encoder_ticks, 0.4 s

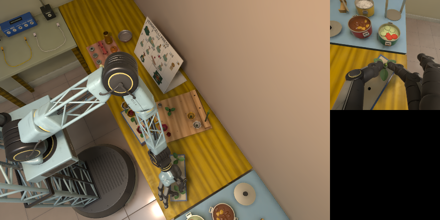R joints 5 61 -29 119 56 -17 100, 516 -446 138, 0 -65 -76, -99 -8 7, 8, tips 0 -16 176, 30 94 176, 0 16 179, -30 94 176. Torso joints 714. Base. Camera 468 -498 1401, 16 36 -92, 87 -49 -4
2106,2741,1722,3397,2687,1860,3191,8,0,-16,176,30,94,176,0,16,179,-30,94,176,714,0,0,2048

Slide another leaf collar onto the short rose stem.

2087,2720,1704,3412,2700,1874,3177,12,0,-18,175,30,94,176,0,18,178,-30,95,176,715,0,0,2048
